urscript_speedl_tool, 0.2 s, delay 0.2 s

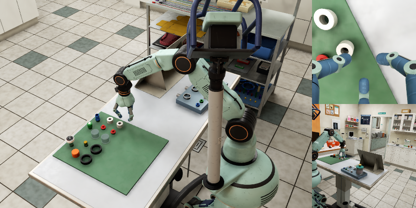R -157 1151 1272, 1 100 0, 100 -1 5, 46, tips 0 -31 146, 27 15 147, -27 16 146. Base. Camera 1225, 0 64 76, 100 0 0

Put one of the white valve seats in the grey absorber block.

speedl(in_tool([0.000, 0.000, 0.000, 0.00, 0.00, 0.00]), a=5)
rq_move(173)
set_thumb([0.000, 0.000, 0.000])
set_index([0.000, 0.000, 0.000])
set_middle([0.000, 0.000, 0.000])
set_base([-0.027, 0.143, -0.17])
